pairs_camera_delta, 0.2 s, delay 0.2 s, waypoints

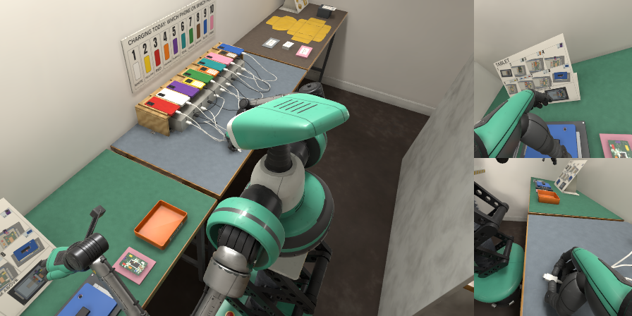R 5 -36 1456, 18 89 42, -82 37 -43, 1, tips 17 34 106, 18 58 108, 6 44 65, -10 41 58, -21 41 53. L -434 290 813, -6 56 83, 100 7 2, 96, tips 15 12 123, 21 -106 124, 4 -106 125, -13 -107 122, -28 -104 102. Base. Camera 1014, 6 -70 -72

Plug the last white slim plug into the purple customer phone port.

R: position x=+0 y=-2 z=-2 rotation rx=+0.2 ry=-0.3 rz=-0.1 grip=-1 thumb thumb_x=+1 thumb_y=+8 thumb_z=-4 index index_x=+2 index_y=-9 index_z=-5 middle middle_x=+0 middle_y=+0 middle_z=-1 ring ring_x=-1 ring_y=+1 ring_z=-1 little little_x=+0 little_y=+1 little_z=-2 | L: position x=+0 y=+0 z=+0 | base forward=+0 left=+0 turn_left=+0.0
